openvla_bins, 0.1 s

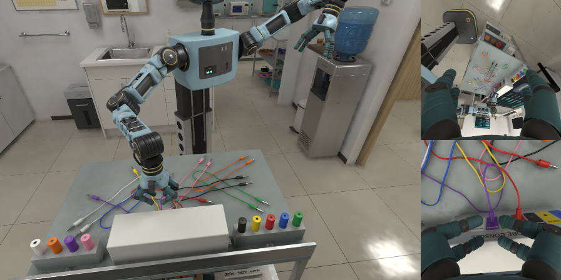R -169 202 771, 1 84 54, 100 -2 0, 20, tips 19 -18 109, 19 18 109, -19 18 109, -19 -19 109. L 410 -357 941, -33 88 33, 57 47 -67, 112, tips 19 66 131, 19 -66 131, -19 -66 131, -19 66 131. Base. Camera 734, -1 -82 -57

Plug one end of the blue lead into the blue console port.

128 124 132 128 150 143 47 128 128 128 128 128 128 128 128 128 128 128 128 128 128 128 128 128 128 255 128 128 128 128 128 128 128 128 128 128 128 128 128 128 128
